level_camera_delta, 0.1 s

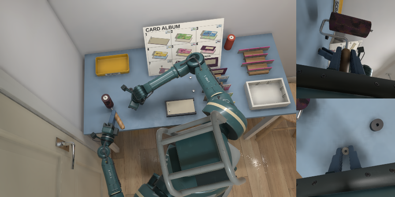R -181 1302 499, -30 95 10, 32 0 95, 17. L -269 1225 415, 21 2 98, 0 -100 2, 21. Base. Camera 2119, -7 93 37, 100 7 0

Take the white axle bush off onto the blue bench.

R501501500500500500513 L500499500500500500479 B500500500
